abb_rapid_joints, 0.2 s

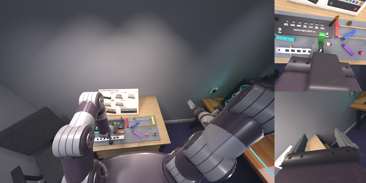R joints 59 6 23 135 -48 -55 -141, 373 -451 407, 87 -27 -41, -44 -80 -40, 94. L joints -3 33 45 115 -3 -46 1, 400 163 140, 53 -6 -85, -9 -100 2, 17. Torso joints 897. Base. Camera 23 -8 927, 72 -6 -70, -9 -100 0
T_ROB_R: MoveAbsJ [59.4,6.3,22.7,135.1,-48.3,-54.8,-141.0], vmax, fine, tool0;
T_ROB_R: g_MoveTo 94.0;
T_ROB_L: MoveAbsJ [-3.1,33.1,45.3,114.8,-2.6,-45.6,0.6], vmax, fine, tool0;
T_ROB_L: g_MoveTo 16.6;
Set_torso [896.7];
Set_base [0.0,0.0,0.0];

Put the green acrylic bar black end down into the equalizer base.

T_ROB_R: MoveAbsJ [59.3,6.3,22.7,135.1,-48.2,-54.8,-141.1], vmax, fine, tool0;
T_ROB_L: MoveAbsJ [4.3,34.7,52.8,112.6,-6.4,-66.2,-3.0], vmax, fine, tool0;
T_ROB_L: g_MoveTo 0.0;
Set_base [-0.1,0.1,0.0];
